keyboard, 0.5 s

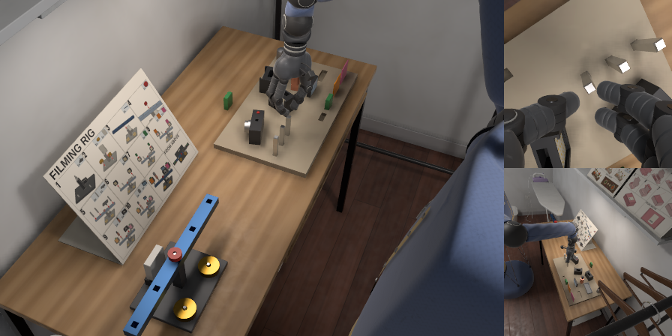R 108 1035 1204, -4 100 -9, -86 -8 -50, 16, tips 0 -20 177, 15 18 178, -15 19 178. Base. Camera 1156, 0 73 68, 100 0 0

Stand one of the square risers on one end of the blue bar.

> a2 f33 s2 x1
